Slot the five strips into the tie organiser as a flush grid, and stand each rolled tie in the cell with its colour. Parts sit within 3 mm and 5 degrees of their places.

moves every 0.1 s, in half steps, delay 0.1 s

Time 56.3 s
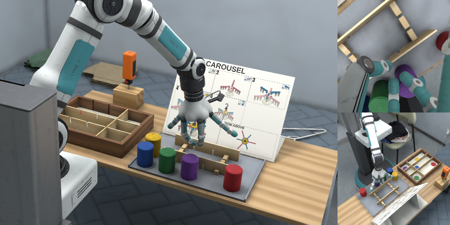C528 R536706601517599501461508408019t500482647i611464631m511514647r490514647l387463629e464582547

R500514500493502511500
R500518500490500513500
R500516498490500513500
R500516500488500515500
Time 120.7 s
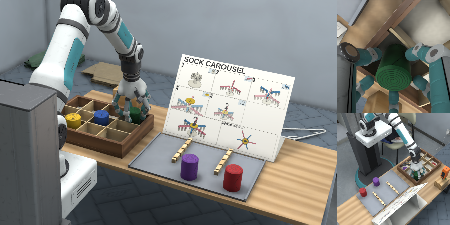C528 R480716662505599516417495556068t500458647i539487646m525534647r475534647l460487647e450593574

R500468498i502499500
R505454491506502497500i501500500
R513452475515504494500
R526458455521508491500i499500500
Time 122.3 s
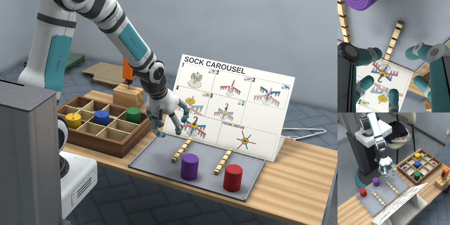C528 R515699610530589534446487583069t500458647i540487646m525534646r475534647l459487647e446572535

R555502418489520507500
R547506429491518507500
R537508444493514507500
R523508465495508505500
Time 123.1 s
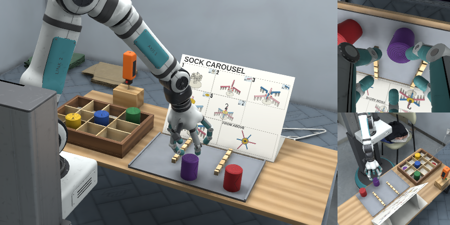C528 R530701587528594520463491592069t500458647i540487646m525534646r475534647l459487647e451573532

hold
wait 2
R502498500
hold
hold
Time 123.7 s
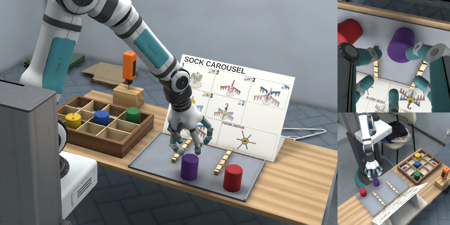C528 R530701587528594520463491592069t500458647i540487646m525534646r475534647l459487647e451573532

hold
R498510498498500504500
R498520498493500509500
R500526500490500513500
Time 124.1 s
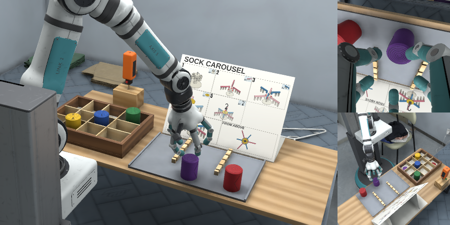C528 R530703587526595518463492593069t500458647i540487646m525534646r475534647l459487647e452573532

R500530500490500515500
R500538498492500513500
R500542498495500507500
R500538498498500504500
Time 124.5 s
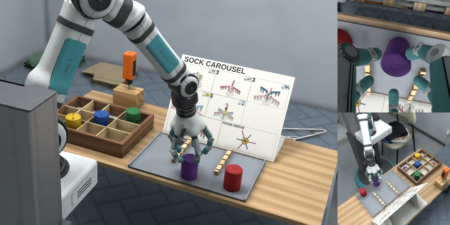C528 R530711587516598512464495593069t500458647i540487646m525534646r475534647l459487647e459577538

R500530500
R498516498
hold
hold
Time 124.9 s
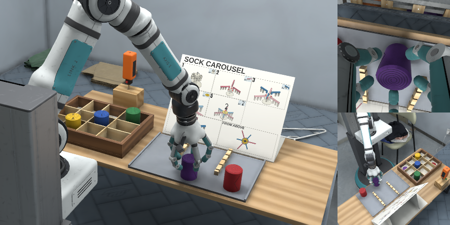C528 R530716587515598511464495593069t500458647i540487646m525534646r475534647l459487647e464579541

hold
R500498500
hold
Rt500503500i497501500m498498500r502497500l504501500
Rt500505500i496502500m497496500r503496500l505501500
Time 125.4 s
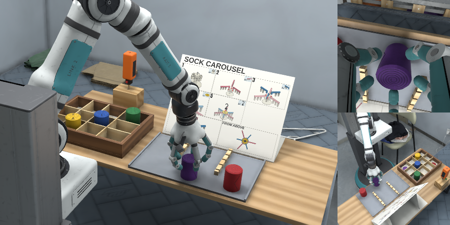C528 R530716587515598511464495593069t500458647i540487646m525534646r475534647l459487647e464579541

Ri496502500r503496500l505501500
Rt500505500i496502500m498496500r503496500l505501500
Rt500505500i496501500m498496500r503496500l505502500
Rt500505500i496501500m497497500r503496500l505502500
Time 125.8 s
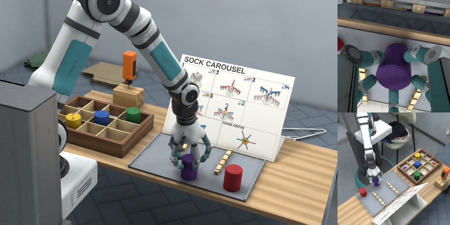C528 R530716587515598511464495593057t500464647i536489646m522530646r478529647l465488647e464579541

Rt500505500i496501500m497497500r503496500l505502500
Rt500502500i496501500m497497500r503496500l505502500
Ri499500500m500499500r501499500l502500500
Rt500504498i495502498m497496498r504495497l506502497
Rt500508497i490503496m494492496r507491495l511503495
Rt500510496i487504495m492490495r508489494l513504494
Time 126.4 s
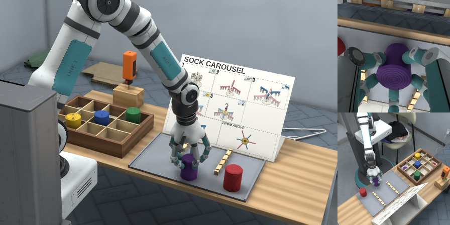C528 R530716587515598511464495593051t500467647i533489647m520528647r480527647l469490647e464579541

R500492498r507489495l512504495
R498478498
R498462498t500508497
R498450498
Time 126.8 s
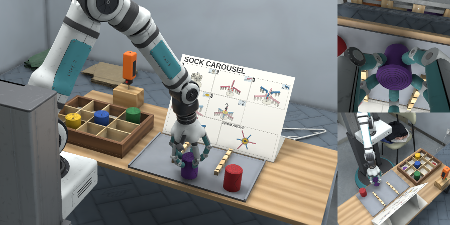C528 R530714587515598511464495593049t500468646i532490646m520527646r481526646l470490646e463579540

R500440500
R500432500
R500436498
R498446498
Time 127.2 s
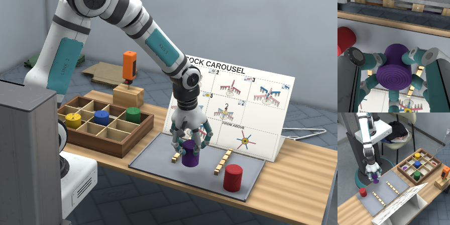C528 R530702587515598511464495593049t500468646i532490646m520527646r481526646l470490646e456575535

R500464498
R500482500
hold
hold
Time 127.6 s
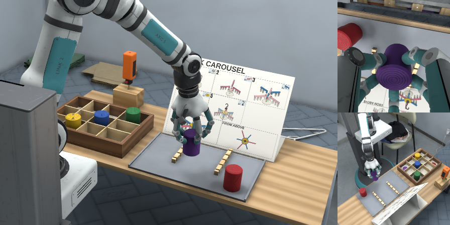C528 R530694587515598511464495593049t500468646i532490646m520527646r481526646l470490646e452573532

R500500498
hold
hold
R498500498
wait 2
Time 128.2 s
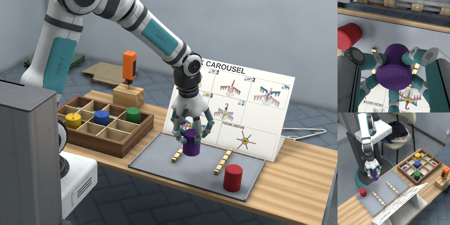C528 R530694587515598511464495593049t500468646i532490646m520527646r481526646l470490646e452573532

hold
R492494503505498495500
R479488509507496489500
R461486519510490483500i488504495r506490496l511503496
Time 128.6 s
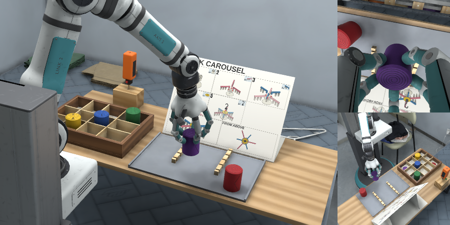C528 R528693588518597513462494593049t500468646i532490646m520527646r481526646l470490646e451573532

R446488529514484482500
R430488542514480482500
R419490550514476484500
R413494554513474490500
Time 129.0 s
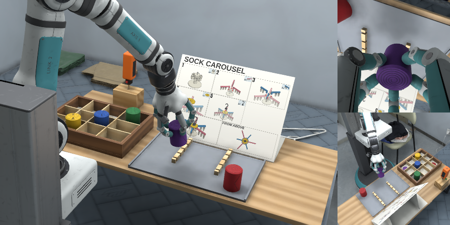C528 R515691596529592526450492586049t500468646i532490646m520527646r481526646l470490646e440570526

R413496554509474493500
R412498556504474497500
R412500557502474502500
R414504558495474505500
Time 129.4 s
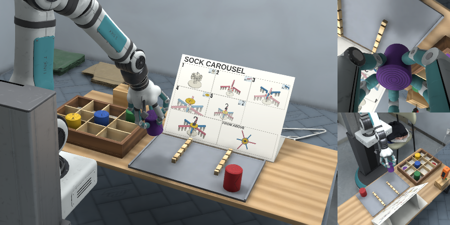C528 R496690609527589536433490574049t500468646i532490646m520527646r481526646l470490646e434569522

R416508558489474509500
R416514556485474510500
R421520555480476512500
R434524546476480513500
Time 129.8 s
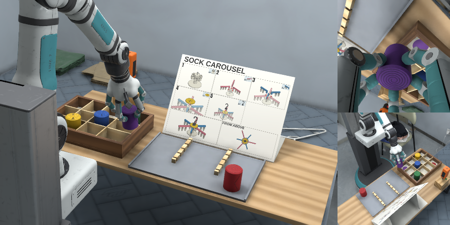C528 R476693621515594532421493561049t500468646i532490646m520527646r481526646l470490646e435570527

R449530536476484511500
R467534524483488508500
R482532514487494506500
R494518503
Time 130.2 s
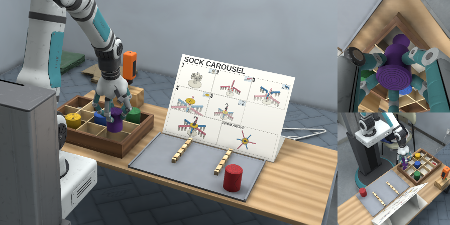C528 R466700628506598518415496553049t500468646i532490646m520527646r481526646l470490646e438573541

R498504498498498502500
hold
hold
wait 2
R502498498
